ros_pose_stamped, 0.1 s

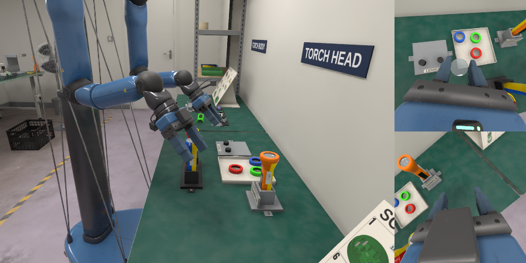R 529 -327 219, 65 -16 -74, -23 -97 0, 66. L 504 75 181, 68 0 -74, -2 -100 -2, 42. Base. Camera 702 -914 511, -26 90 -36, 96 28 2
right_pose: {position: {x: 0.5290, y: -0.3268, z: 0.2193}, orientation: {x: 0.927, y: -0.110, z: 0.356, w: 0.042}}
right_gripper: {position: 0.0661}
left_pose: {position: {x: 0.5041, y: 0.0747, z: 0.1807}, orientation: {x: -0.932, y: 0.014, z: -0.363, w: 0.003}}
left_gripper: {position: 0.0416}
base: {forward: 0.0000, left: 0.0000, turn_left: 0.000}

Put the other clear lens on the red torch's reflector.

right_pose: {position: {x: 0.5289, y: -0.3267, z: 0.2194}, orientation: {x: 0.927, y: -0.110, z: 0.356, w: 0.042}}
left_pose: {position: {x: 0.4866, y: 0.0405, z: 0.2163}, orientation: {x: -0.930, y: 0.060, z: -0.363, w: -0.019}}
left_gripper: {position: 0.0390}
base: {forward: -0.0002, left: 0.0000, turn_left: 0.000}
